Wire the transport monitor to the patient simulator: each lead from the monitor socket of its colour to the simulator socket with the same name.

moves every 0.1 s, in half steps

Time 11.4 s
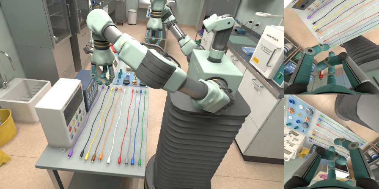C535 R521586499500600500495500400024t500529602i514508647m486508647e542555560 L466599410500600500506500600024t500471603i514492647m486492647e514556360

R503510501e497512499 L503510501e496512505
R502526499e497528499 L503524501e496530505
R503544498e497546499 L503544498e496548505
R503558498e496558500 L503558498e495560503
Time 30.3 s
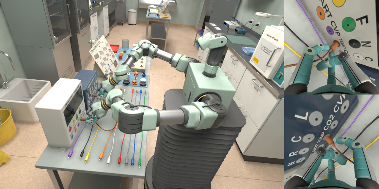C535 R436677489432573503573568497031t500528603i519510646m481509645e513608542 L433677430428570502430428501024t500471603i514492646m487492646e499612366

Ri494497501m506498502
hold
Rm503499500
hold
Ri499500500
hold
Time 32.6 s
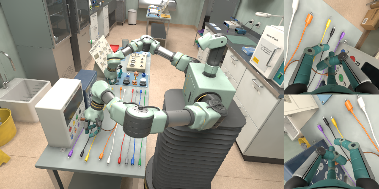C535 R452667515481593532529537412023t500528603i513508646m487508646e515600543 L445667393472592472449461423024t500471603i514492646m487492646e505602354

R511522540487550489500 L507522442510458485500
R509532534488544491500 L506532453509462488500
R507542526491538491500 L504542466508468489500
R506546519492532493500 L503546476507474492500
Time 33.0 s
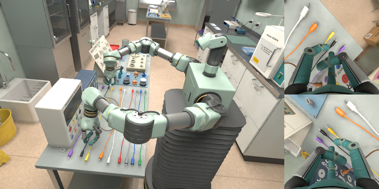C535 R453672521495596529505529404023t500529602i513508646m487508646e514605544 L446672384487595473467470411024t500471603i514492646m487492646e505606352

R504544511494524494500 L502544483505480493500
R504538507496518497500 L503536489504484495500
R502522503 L503520494
L503508498
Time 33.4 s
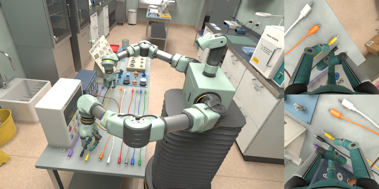C535 R454680522502596526493526404023t500528603i513508646m487508646e513610543 L446680381493597475476474407024t500472603i514492646m487492646e505611352

R503498501500502500500
hold
hold
R503518505 L502518495
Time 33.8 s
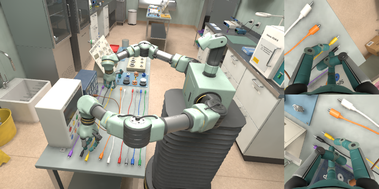C535 R454680523502597526492526404023t500529602i513508646m487508646e513610543 L446680381493597475476474407024t500471603i514492646m487492646e505612352

R503536510 L501536490500498500500
R503546514499500498500 L501546486
R502538512 L500538488
R502526508 L500524491
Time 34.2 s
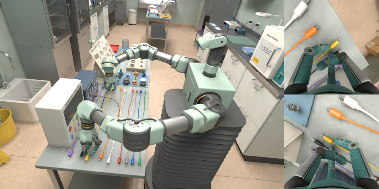C535 R454687524503597526492526404023t500528603i513508646m487508646e513614544 L446687379494597475477474406024t500471603i514492646m487492646e504616351

R505516504 L502516495
hold
R504506503i500501501m499501501 L502506499i500499501m499500501
R503506501500500500500i501501502m498502502 L502506499m498500502
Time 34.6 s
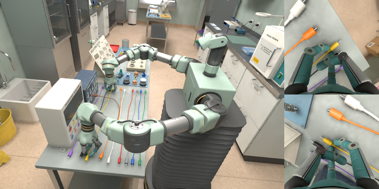C535 R454688525502597526492526404022t500528603i512507646m487507646e513616544 L446688379493597475477474406023t500471603i513493646m487493646e504617351

Ri502501502 Li501498502m497499502
Ri503502503m497503503 Li502497503m496498503
Ri504503503m496504503 Li492503500m507504500
Ri506504503m496505503 Li479511488m518510490
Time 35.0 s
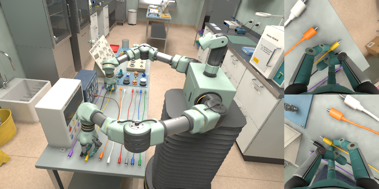C535 R454688525502597525492525404022t500528602i512507647m487507647e513616544 L446688379493597475477474406021t500471603i511494647m488494647e504617351

Li481510488
Li485505491m513503493
Li486500494m513499495
Li487500494m512499495
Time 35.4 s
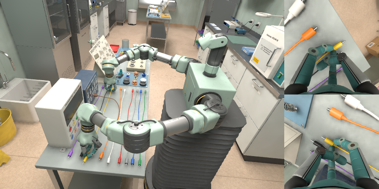C535 R454688525502597525492525404022t500528603i513507647m488507647e513615544 L446689379494597475477474406014t500472603i508500644m491500645e504617351

Lm512499495
hold
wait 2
Ri482490490m518489489
Ri481490489m519489488
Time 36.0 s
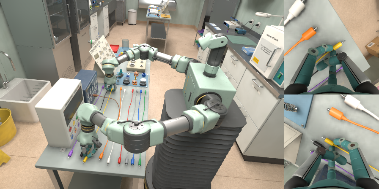C535 R454688525502597525492525404020t500528602i512506646m489506646e513616544 L446689379493597475477474406015t500471603i508500645m491500645e504617351

Ri483491490m517490489
Ri486496493m514495492
R503500505i486498493m513497493
hold
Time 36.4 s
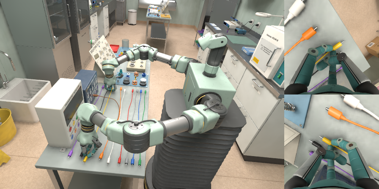C535 R454689524502597525493525404015t500528603i510502645m492502644e513616544 L446689379493597475477474406014t500472603i507499645m490500645e504617351

hold
hold
hold
R509484504 L507484501
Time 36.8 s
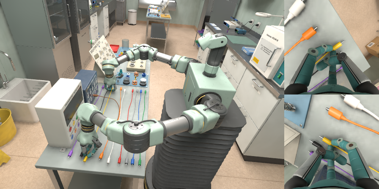C535 R454689524502597525493525404015t500528602i510502645m492502644e513616544 L446689379493597475477474406015t500471603i507499645m490499645e504617351

R515468503 L514468501500496500500
R528460501 L526460506500486500500
R537466498500498500500e514470517 L534466508500478500500
R540488498e512488518 L535488510500476500500
